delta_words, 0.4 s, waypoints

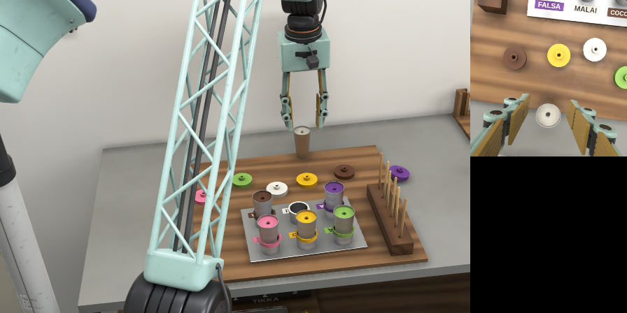R 118 903 1452, 0 100 -2, -100 0 -8, 64. Base. Camera 1047, -4 57 82, 100 7 0

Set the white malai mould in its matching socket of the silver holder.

R left 5 down 5 away 24 tipaway 1 B500500500
